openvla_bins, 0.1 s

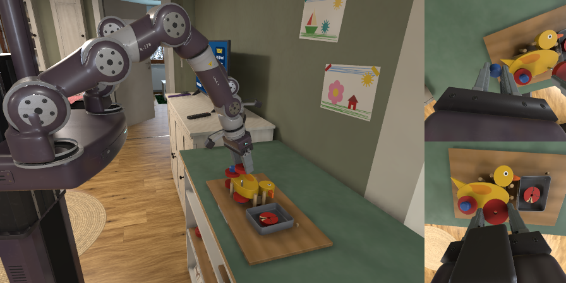R 104 81 866, 27 83 49, 51 31 -80, 53. L 124 -4 1017, 29 88 38, -22 45 -87, 26. Base. Camera 545, 0 -93 -36

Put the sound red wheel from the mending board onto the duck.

127 134 130 128 128 128 116 128 128 128 128 128 128 0 128 128 128
